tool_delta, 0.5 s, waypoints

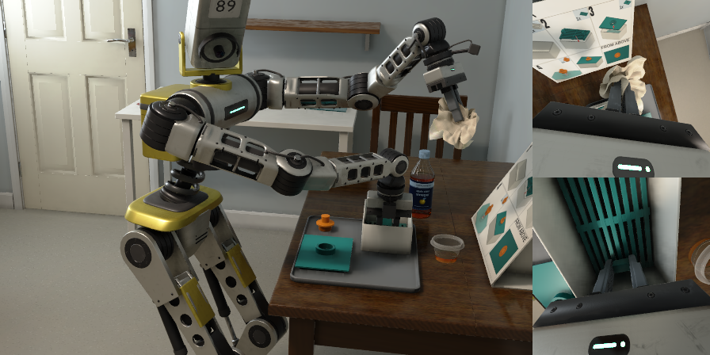R 319 699 1604, 1 100 8, 99 0 -17, 27. L 458 366 1558, 36 89 -30, -64 0 -77, 3. Base. Camera 736, 0 32 95, 100 -1 0

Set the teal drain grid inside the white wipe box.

R500500501500500500523 L500500500500500500502 B500500500
